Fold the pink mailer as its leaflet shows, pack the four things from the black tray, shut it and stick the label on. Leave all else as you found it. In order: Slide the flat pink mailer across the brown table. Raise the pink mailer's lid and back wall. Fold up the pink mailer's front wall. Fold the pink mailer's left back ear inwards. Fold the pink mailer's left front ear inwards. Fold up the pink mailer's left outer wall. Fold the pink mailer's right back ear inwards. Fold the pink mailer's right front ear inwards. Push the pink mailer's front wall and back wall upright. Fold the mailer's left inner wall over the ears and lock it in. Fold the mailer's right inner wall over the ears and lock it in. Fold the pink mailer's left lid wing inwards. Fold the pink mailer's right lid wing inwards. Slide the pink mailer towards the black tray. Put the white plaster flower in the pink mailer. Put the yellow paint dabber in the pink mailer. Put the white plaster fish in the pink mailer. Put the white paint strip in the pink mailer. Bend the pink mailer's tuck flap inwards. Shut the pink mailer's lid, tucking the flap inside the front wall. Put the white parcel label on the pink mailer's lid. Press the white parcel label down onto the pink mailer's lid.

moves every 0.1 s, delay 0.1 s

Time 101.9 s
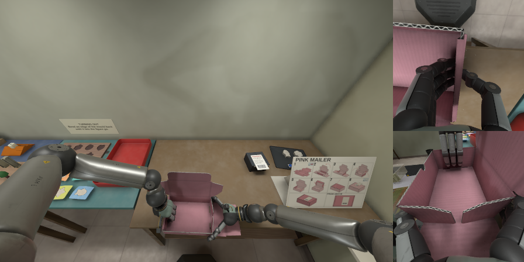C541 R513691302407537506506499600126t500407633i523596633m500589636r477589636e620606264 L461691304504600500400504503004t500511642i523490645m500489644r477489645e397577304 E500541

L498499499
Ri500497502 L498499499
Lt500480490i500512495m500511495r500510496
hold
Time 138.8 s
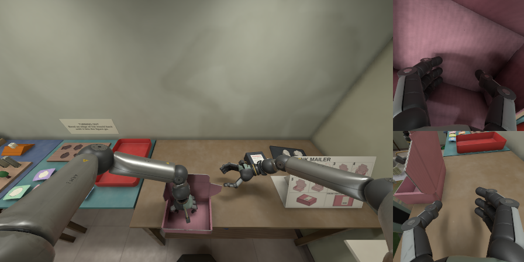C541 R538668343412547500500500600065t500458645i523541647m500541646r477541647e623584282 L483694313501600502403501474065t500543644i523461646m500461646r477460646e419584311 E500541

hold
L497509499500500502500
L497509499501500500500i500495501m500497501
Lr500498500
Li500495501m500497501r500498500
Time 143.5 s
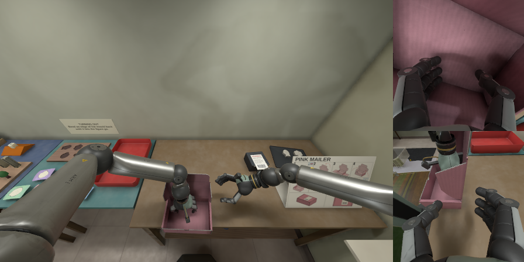C541 R533656320419559496489493599065t500458645i523541647m500541646r477541647e634573271 L483694313501600502403501474066t500543645i523459647m500460647r477459647e419584311 E500541

R524465497509482481500 L501508503501498500500
R524464497510481480500 L505507509501495500500t500502500i500493501
R524465496510481480500 L512506517501491500500
R523466497510481480500 L517506521501490501500r500499500
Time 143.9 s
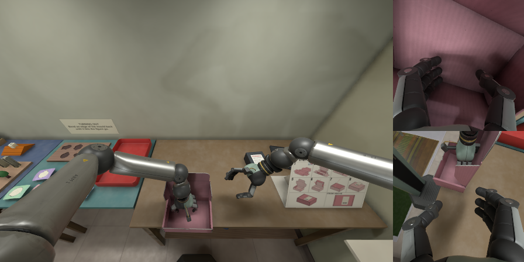C541 R544644319438578488464485592065t500458645i523541647m500541646r477541647e635563273 L485693315501600502404502471067t500544645i523459647m500460647r477460646e420584312 E500541

R524466499510481479500 L520506523501489501500
R525469501510482479500e492469516 L520506522501488501500r500498500
R526470503510481480500e489461515 L521506521501487501500t500500501e530504502
R525471504510481480500e487456513 L522506519501486501500t500499500
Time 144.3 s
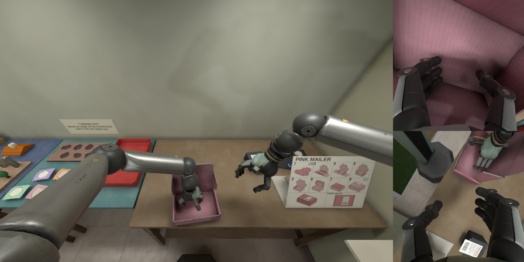C541 R555629319467594489437487576065t500458645i523541647m500541646r477541647e633551278 L493693324501600502410502457067t500544645i523459647m500460647r477460646e429585313 E500541

R526471505510481479500e487454510 L526506516501485501500
R524475504509484482500e486460506 L528506511501485501500
R513485503505491490500 L529506509501485501500t500499500i500493501r500498501
L530506508500484501500
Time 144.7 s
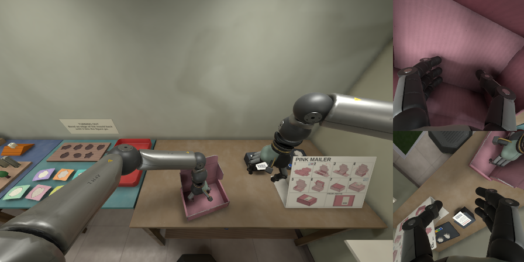C541 R568618321497600499416498555065t500458645i523541647m500541646r477541647e629533280 L504694332500600502420502440067t500544645i523459647m500460647r477459646e442587313 E500541

L531506508500484501500t500498500
L531506509501484501500
R499500499 L529506508500484501500r500499500
R499500499500500499500 L525506506500486501500
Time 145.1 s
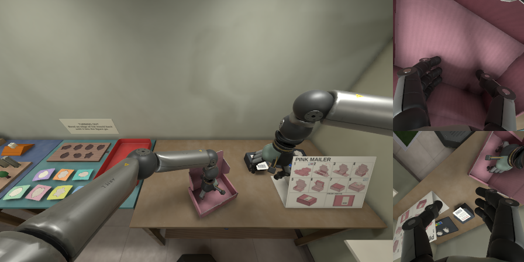C541 R569617321499600500415499553065t500458645i523541647m500541646r477541647e628532281 L517694336500600503436502424067t500544645i523458646m500460647r477459647e456589310 E500541

L514506503500492501500
Li500495501m500499500
R498499500 Lt500498501i500497501
Li500496500
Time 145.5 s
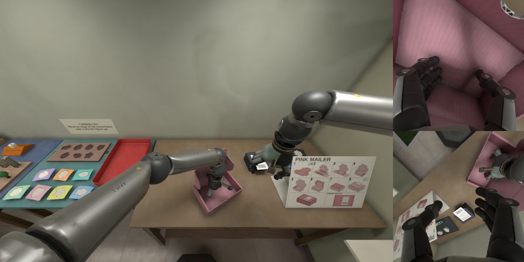C541 R568617321500600500415500553065t500458645i523541647m500541646r477541647e627532281 L524694338500600502446502416066t500543645i523455647m500460647r477458647e465590308 E500541

Lt500496500i500501500m500502500r500502499
L498506498500499501500t500492499i500504500m500504500r500504499
L499506497501494501500t500489499i500507500m500506500r500506500
L501506496500487501500t500490499m500505500
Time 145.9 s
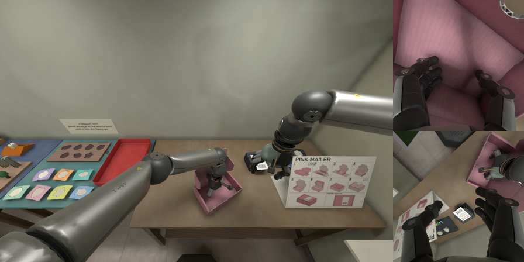C541 R568617321500600500415500553065t500458645i523541647m500541646r477541647e627532281 L524694338499600502446501416065t500542645i523454646m500459646r477460646e466589307 E500541

L501505495500485500500t500495500m500503500r500502500
L501503494500487500500t500500501i500504500m500501500r500499500
L500499493t500503501m500499500r500498500
L501492492499500501500t500504501r500497500
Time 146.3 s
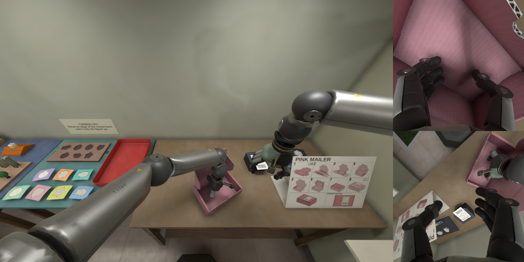C541 R568617321500600500415500553065t500458645i523541647m500541646r477541647e627532281 L526694337499600502463501407056t500535644i523459646m500462646r477463646e466591306 E500541

L503481488499508501500i500503500m500501500r500501500
L505471483499515501500t500505500i500499500m500498500r500498500e497484508
L503468482499513501500r500497500e497479510
L500480489499506500500t500504500r500497500e499485507
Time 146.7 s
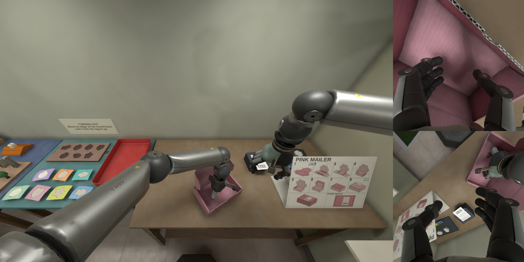C541 R568617321500600500415500553065t500458645i523541647m500541646r477541647e627531280 L527686332498600501452500412060t500539645i523461646m500462646r477462646e465587308 E500541

L499493496
L499500499500500500500
hold
hold
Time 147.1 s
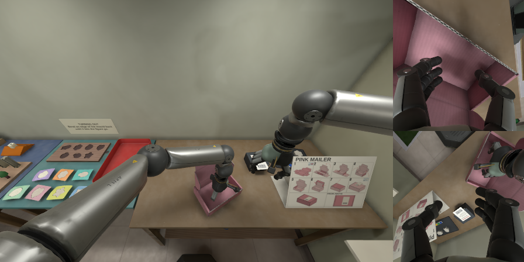C541 R568617321500600500415500553065t500458645i523541647m500541646r477541647e627531280 L528681329498600501447499415065t500542645i523460646m500460646r477459646e464584310 E500541

R499499497 L499486492500502500500e499488505
Re499496499 L498473484500503500500e495475510
L491471474500502500500e489467513
R498499498 L482477466e484473511
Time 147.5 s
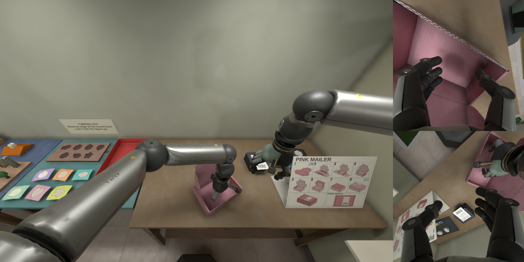C541 R568617321500600500415500553065t500458645i523541647m500541646r477541647e627530280 L527674325498600501445500416065t500542645i523460646m500460646r477459646e461574314 E500541

L472482462e478477510
L464488462e472485508
L459489466500501500500e469484507
L458487473500503499500e467479506
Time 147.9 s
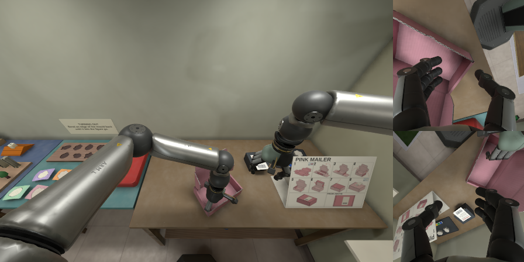C541 R568617320500600500415500553065t500458645i523541647m500541646r477541647e627530280 L515668309498600501445500417065t500542645i523460646m500460646r477459646e448566318 E500541

L456483485501507496500e454478504
L455480499503512493500e438480500
L453477509505515491500e427483492
L452476513506516490500e417489482
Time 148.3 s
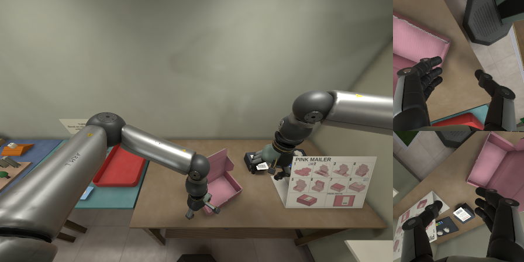C541 R568617321500600500415500553065t500458645i523541647m500541646r477541647e627530280 L499661305504600504437506423065t500542645i523460646m500460646r477459646e431559318 E500541

L453475515506517489500e413489471
L454476515506517490500
L454475516506517490500
L454476516506516490500
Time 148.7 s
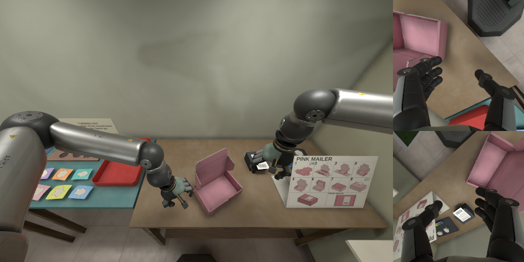C541 R569616320500600500415500553065t500458645i523541647m500541646r477541647e628530279 L479649311522597511422524443065t500542645i523460646m500460646r477459646e395552306 E500541

L453476516506516489500e438495436
L453475517506517489500e449494436
L453476517506517490500
L456478516506516491500
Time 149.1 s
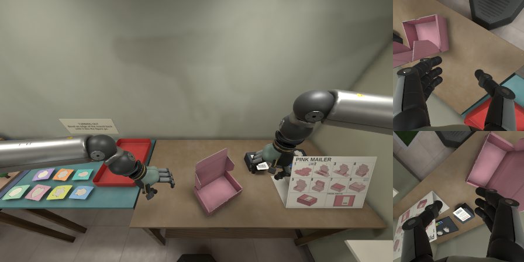C541 R569617321500600500415500553065t500458645i523541647m500541646r477541647e628530280 L459639319539591512415541466065t500542645i523460646m500460646r477459646e367551279 E500541

L473486510504510494500
L492495503
hold
hold
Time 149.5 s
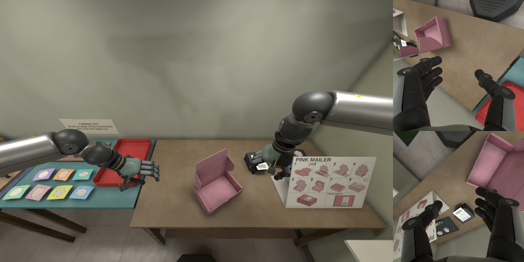C541 R569617321500600500415500553065t500458645i523541647m500541646r477541647e628530280 L447633324549586510416551482065t500542645i523460646m500460646r477459646e361551265 E500541

hold
hold
R500499497 L499500498
L499500497
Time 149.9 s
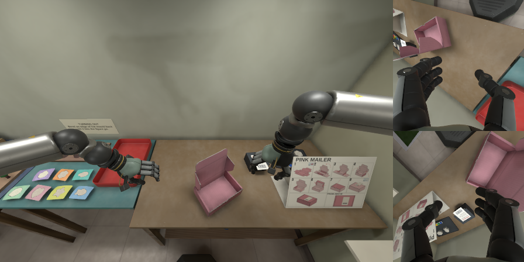C541 R569617321500600500415500553065t500458645i523541647m500541646r477541647e627530280 L447633324549587510415550481065t500542645i523460646m500460646r477459646e360551265 E500541

R501499498
hold
hold
hold
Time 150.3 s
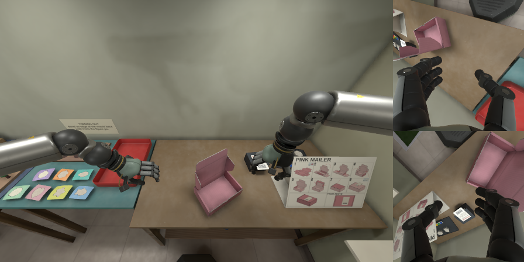C541 R569617320500600500415500553065t500458645i523541647m500541646r477541647e628531280 L447633323549587510415550481065t500542645i523460646m500460646r477459646e360551265 E500541

L500499499 B500498502
B499491508
B497480516
B496469525
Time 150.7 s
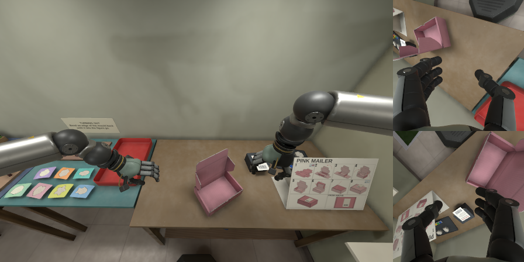C541 R570617320501600500415501553065t500458645i523541647m500541646r477541647e630531279 L448634323549586510416550481065t500542645i523460646m500460646r477459646e362551265 E500541

B496460532
B495452539
B495446544
B495440550
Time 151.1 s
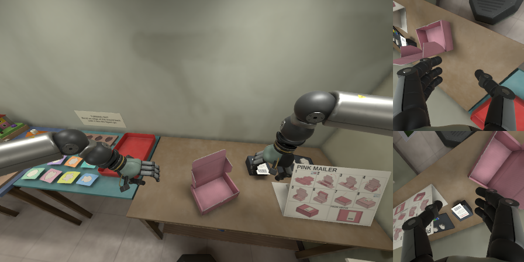C541 R569617320500600500415500553065t500458645i523541647m500541646r477541647e627531278 L447633323549587510415550482065t500542645i523460646m500460646r477459646e358551268 E500541

B495437553
B494434555
B494433555
B495434555
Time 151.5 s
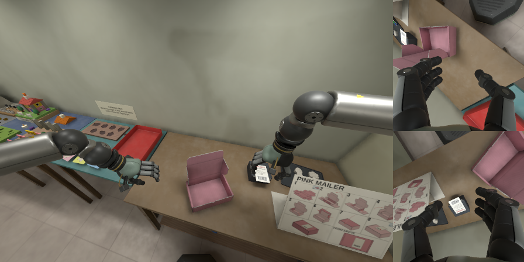C541 R569617320500600500415500553065t500458645i523541647m500541646r477541647e626531278 L447633324549587510416550481065t500542645i523460646m500460646r477459646e358551269 E500541

B495438551
B495442548
B495447544
B496455537
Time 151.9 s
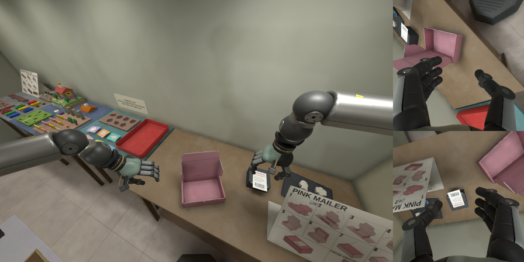C541 R569617321500600500415500553065t500458645i523541647m500541646r477541647e627531280 L447633324549587510415550481065t500542645i523460646m500460646r477459646e359551265 E500541

B496464530
B497474522
B498484514
B499493506
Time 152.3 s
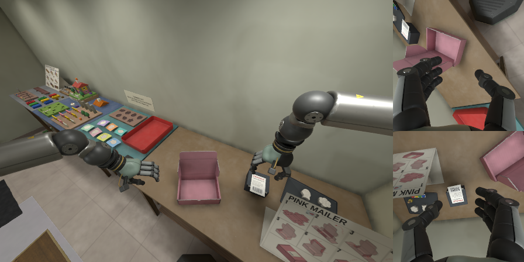C541 R568617320500600500415500553065t500458645i523541647m500541646r477541647e626531280 L446633324549587511415550481065t500542645i523460646m500460646r477459646e358551266 E500541

hold
hold
hold
hold
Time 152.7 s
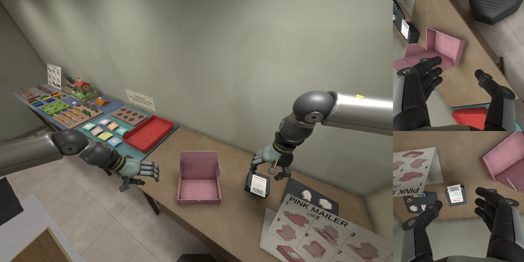C541 R569617320500600500415500553065t500458645i523541647m500541646r477541647e628530280 L447633323549587510415550481065t500542645i523460646m500460646r477459646e361551265 E500541

hold
hold
hold
hold
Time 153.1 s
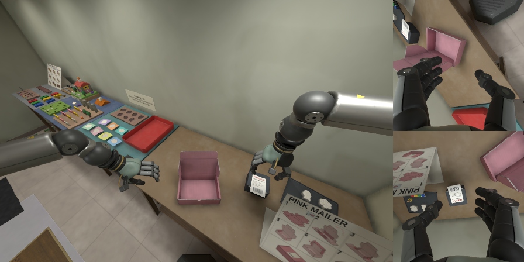C541 R569617320500600500415500553065t500458645i523541647m500541646r477541647e628531280 L447633323549587510415550481065t500542645i523460646m500460646r477459646e360551265 E500541

hold
R500504499e499505501 L500504499e501505502
R500512499e499513501 L500512499e501513502
R501520499e499521501 L501519499e501521501
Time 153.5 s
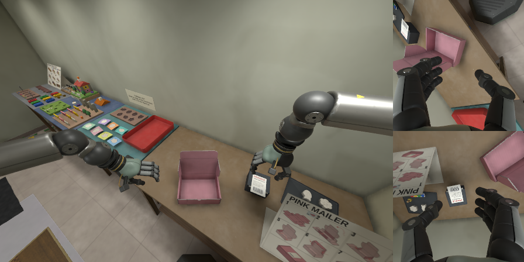C541 R569617320500600500415500553065t500458645i523541647m500541646r477541647e628530280 L447633323549587510415550481065t500542645i523460646m500460646r477459646e360551265 E500541

R500524499e499524502 L501524499e501524502
R500525499e499524502 L500525499e501524502
R500522499e499522501 L500522499e501522501
R500517498e499520500 L500517499e500520501
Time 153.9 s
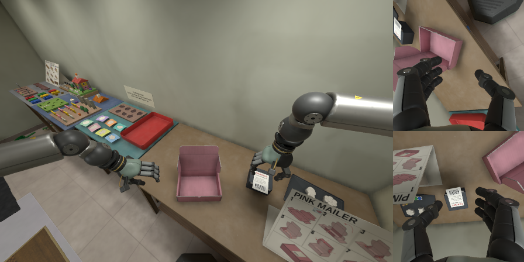C541 R569618320500600500415500553065t500458645i523541647m500541646r477541647e628530280 L447634323549587510415550481065t500542645i523460646m500460646r477459646e360550265 E500541

R500509498e499511500 L500509498e500512502
Re500504501
hold
hold
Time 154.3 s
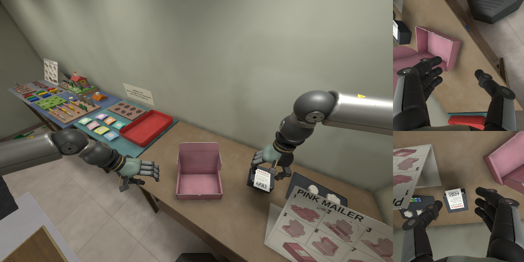C541 R569617320500600500415500553065t500458645i523541647m500541646r477541647e628530280 L447633323549587510415550481065t500542645i523460646m500460646r477459646e360551265 E500541

hold
R504500501
R520502511501502499500e503494493
R538504521503504498500e504490488
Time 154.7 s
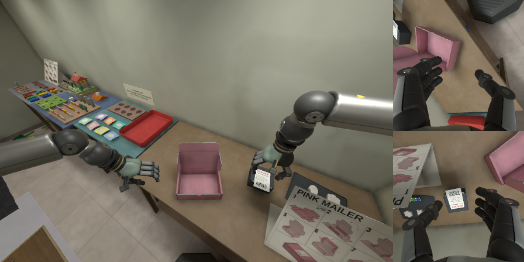C541 R573618322501600500416501554065t500458645i523541647m500541646r477541647e629530278 L447633323549587510415550481065t500542645i523460646m500460646r477459646e360551265 E500541

R547505527504505497500e506496488
R549505527504505497500e507504491
R549506525504505497500e507507492
R549507520504505497500e507507491
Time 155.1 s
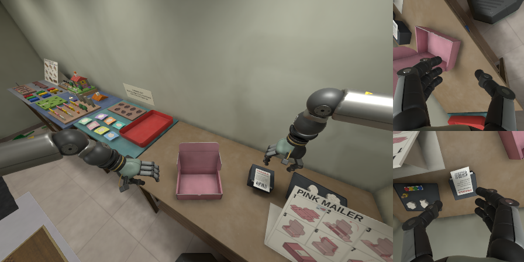C541 R591620333504600505419501559065t500458645i523541647m500541646r477541647e631530274 L447633323549587510415550481065t500542645i523460646m500460646r477459646e360551265 E500541

R549508508504504497500
R550508496504504497500
R552510487504505496500
R551512482503505496500
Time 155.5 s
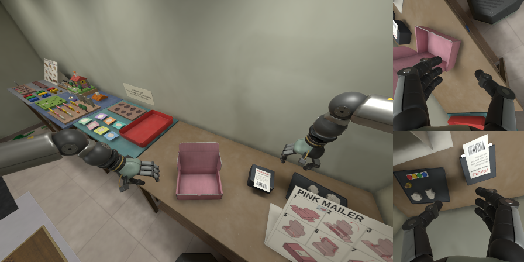C541 R616624335510599510424501565065t500458645i523541647m500541646r477541647e638537263 L447633323549587510415550481065t500542645i523460646m500460646r477459646e360551265 E500541

R551512481503505497500
R550511482504504497500
R550512482504504497500
R551512481503505497500
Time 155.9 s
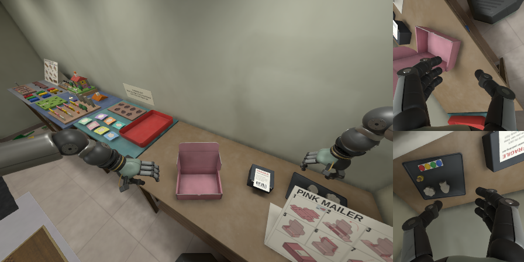C541 R636629329514598514428500570065t500458645i523541647m500541646r477541647e643546251 L447633323549587510415550481065t500542645i523460646m500460646r477459646e360551265 E500541

R551511481503505497500
R547510482503504497500
R528506489
R509501496501501498500
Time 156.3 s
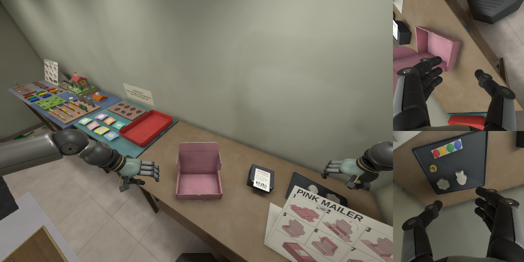C541 R657634321518597517433500574065t500458645i523541647m500541646r477541647e645556238 L447633324549587510415550481065t500542645i523460646m500460646r477459646e360551265 E500541

hold
hold
hold
hold
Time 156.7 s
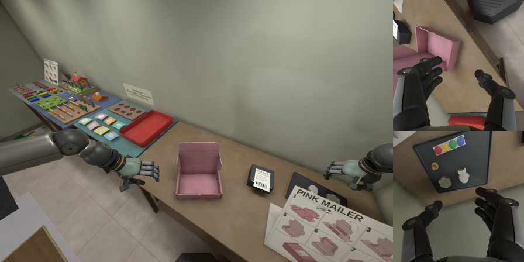C541 R658634321520596517433500575065t500458645i523541647m500541646r477541647e645556236 L447633323549587510415550481065t500542645i523460646m500460646r477459646e360551265 E500541

R499499499
R498499500
hold
hold
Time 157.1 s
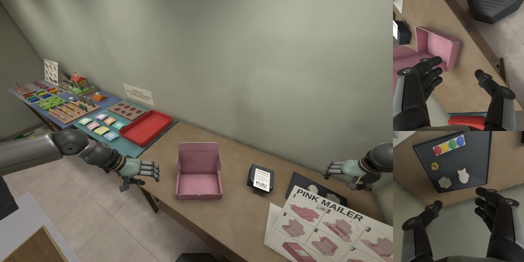C541 R658634322520596518433500575065t500458645i523541647m500541646r477541647e645556237 L447633324549587510415550481065t500542645i523460646m500460646r477459646e360551265 E500541

hold
hold
R506506499496490503500t500496500i500503500m500503500r500503500
R512514501492479505500t500493500i500506500m500507500r500507500
R514518502491475506500t500491500i500508500m500508500r500508500
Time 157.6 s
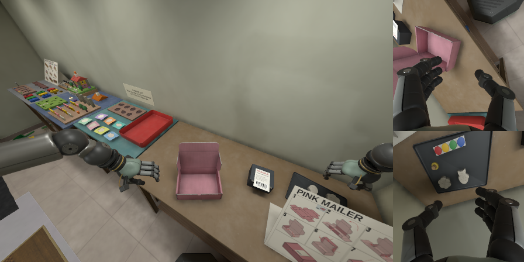C541 R659636322517597516429501570066t500458645i523542647m500541646r477542647e645556238 L447633324549587510415550481065t500542645i523460646m500460646r477459646e360551265 E500541

R514518502491475506500r500506500
R514517502491475505500e494492535 Le500500502
R513516502492475504500m500502500
R512518501494475503500
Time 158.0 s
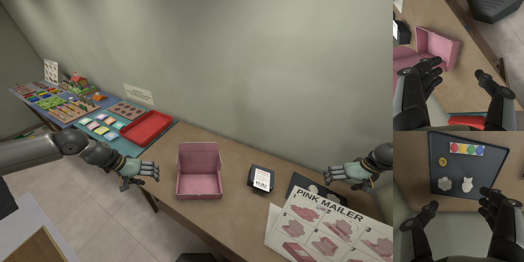C541 R665644323504600506408501539081t500450645i523549647m500549646r477549647e643551250 L447633323549587510415550481065t500542645i523460646m500460646r477459646e360551265 E500541

R514517501497474501500
R514518500499473500500e493508520
R514519501500473500500e493512518
R514520501501473499500e495512516
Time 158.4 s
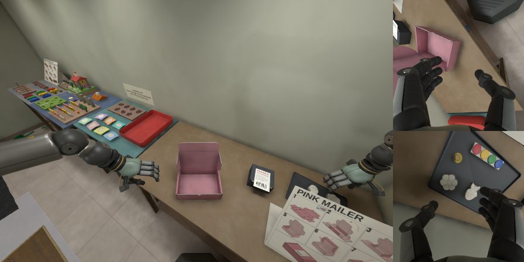C541 R671652323500600500400500500083t500449645i523549647m500550646r477549647e640552262 L447633323549587510415550481065t500542645i523460646m500460646r477459646e360551265 E500541

R513516501501475499500e494512514
R508509500500484500500
hold
R499499499
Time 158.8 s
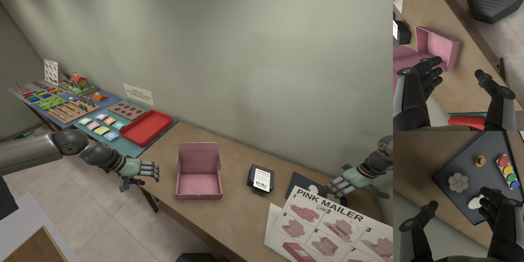C541 R676660324499600500406499467083t500449645i523549647m500550646r477549647e637556268 L447633323549587510415550481065t500542645i523460646m500460646r477459646e360551265 E500541

R499499498501500499500
hold
R499498499
R499500498t500503500i500499500m500498500r500498500
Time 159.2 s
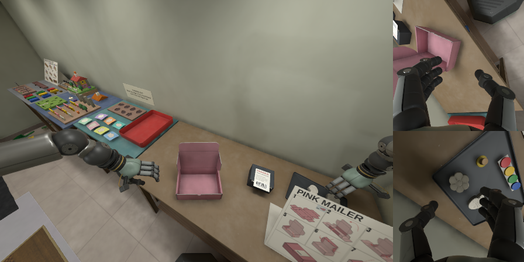C541 R676660324500600500406500466083t500449645i523549647m500550646r477549647e638556267 L447633323549587510415550481065t500542645i523460646m500460646r477459646e360551265 E500541

R499507493t500506500i500496500m500494500r500495500
R501515487499501500500t500509500i500492500m500491500r500492500
R502519486t500509500i500490500m500495500r500495500
R502521489t500507500i500496500m500495500r500495500
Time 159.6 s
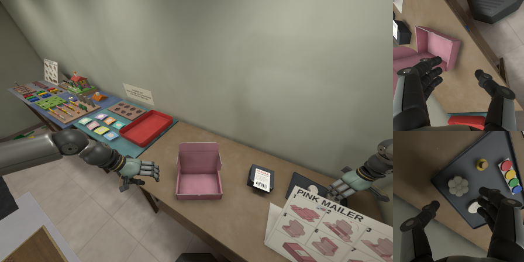C541 R677665321500600499406500467071t500455645i523544647m500543646r477544647e638559266 L447633323549587510415550481065t500542645i523460646m500460646r477459646e360551265 E500541

R501522494i500495500m500495500r500495500
R499522498t500500499
R499518499t500501500i500499500m500499500r500499500
R499513499t500506500i500497500m500497500r500497500
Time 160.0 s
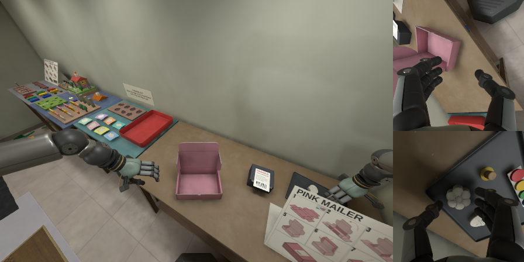C541 R677674319500600499406500467062t500460645i523539647m500539646r477539647e637562268 L447633323549587510415550481065t500542645i523460646m500460646r477459646e360551265 E500541

R499506499t500501500i500499500m500499500r500499500
R499501499
hold
hold
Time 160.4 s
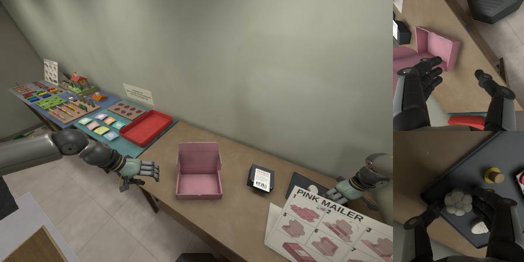C541 R677678319500600499406500467059t500461645i523538647m500538646r477538647e636565269 L447633323549587510415550481065t500542645i523460646m500460646r477459646e360551265 E500541

hold
hold
hold
R499498500
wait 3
Rt500503500i500496500m500497500r500496500
Rt500505500i500495500m500495500r500495500
Ri500495500r500495500
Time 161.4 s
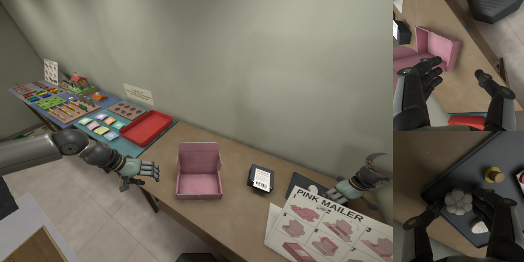C541 R677678319500600499406500467059t500461645i523537647m500537646r477537647e636565269 L447633323549587510415550481065t500542645i523460646m500460646r477459646e360551265 E500541

Rt500505500i500495500m500495500r500495500
Rt500505500i500494500m500495500r500495500
Rt500505500i500494500m500495500r500495500
Rt500499500i500494500m500501500r500495500
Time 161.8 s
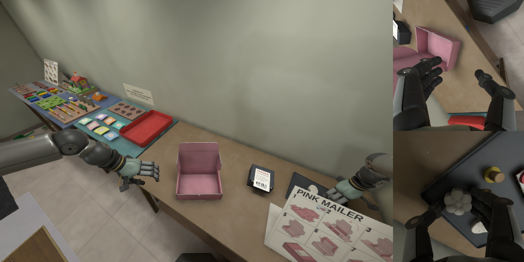C541 R677678319500600499406500467049t500466645i523531647m500532647r477531647e636565269 L447633323549587510415550481065t500542645i523460646m500460646r477459646e360551265 E500541

Rt500499500i500498500m500501500r500495500
Rr500495500
Ri500500499r500495500
Rr500495500
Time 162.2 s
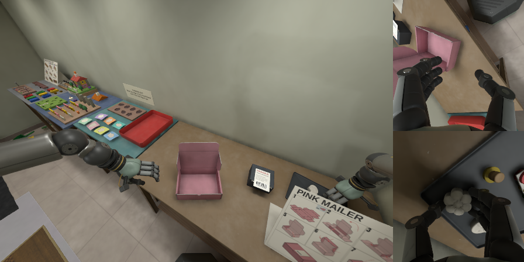C541 R677678319500600499406500467050t500465645i523528647m500533647r477525647e636565269 L447633323549587510415550481065t500542645i523460646m500460646r477459646e360551265 E500541

Rr500498500
Rt500505499i500497499m500498499r500498499
Rt500509498i500495499m500495499r500497498
Rt500513497i500493499m500494499r500495498
Rt500511498
